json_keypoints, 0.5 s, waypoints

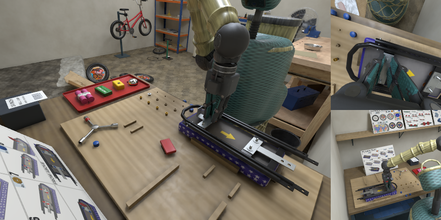R 542 178 90, 0 0 -100, -8 100 0, 17. Camera 978 428 415, -55 -62 -56, -77 64 5
{"arm": {"points": [542.9, 177.8, 209.6, 543.8, 159.0, 89.6, 541.0, 196.1, 89.6]}}

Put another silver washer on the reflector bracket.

{"arm": {"points": [542.8, 177.7, 210.7, 544.5, 151.3, 90.7, 540.5, 203.4, 90.6]}}
